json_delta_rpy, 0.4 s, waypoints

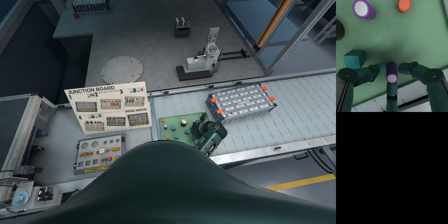R 369 -197 39, 0 0 -100, -81 -59 0, 25, tips 0 -21 152, 18 10 153, -18 10 152. Base. Camera 96 -5 843, 50 -4 -87, -8 -100 0

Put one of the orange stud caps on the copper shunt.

{"arm": {"position": {"x": -0.2, "y": 0.0, "z": 23.6}, "rotation": {"roll": 0.0, "pitch": 0.0, "yaw": -0.4}, "grip": 0.19, "thumb": {"thumb_x": 0.0, "thumb_y": -1.5, "thumb_z": 0.0}, "index": {"index_x": 1.9, "index_y": 0.8, "index_z": 0.0}, "middle": {"middle_x": -1.8, "middle_y": 0.7, "middle_z": 0.0}}}
